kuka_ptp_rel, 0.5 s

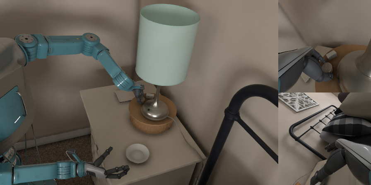R joints 33 -8 -47 55 -121 -27 -130, 598 114 856, 48 87 14, 88 -48 0, 96, tips 15 -12 123, 21 106 124, 4 106 125. L joints 81 62 -87 93 -139 94 -36, 538 500 876, 34 10 -94, 21 -98 -3, 22, tips 15 -19 124, 16 -69 126, 6 -44 74. Torso joints 267. Camera 871 -460 1702, -27 74 -61, 92 40 8

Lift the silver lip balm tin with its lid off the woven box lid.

R: GRIP(72.5)
R: SET_index({index_x -5.3, index_y 0.1, index_z 0.0})
R: SET_middle({middle_x 2.1, middle_y -61.9, middle_z -50.9})
L: GRIP(0.6)
L: SET_thumb({thumb_x 1.1, thumb_y -16.7, thumb_z -4.8})
L: SET_index({index_x 2.4, index_y 14.5, index_z -4.8})
L: SET_middle({middle_x 0.1, middle_y -0.1, middle_z -4.3})
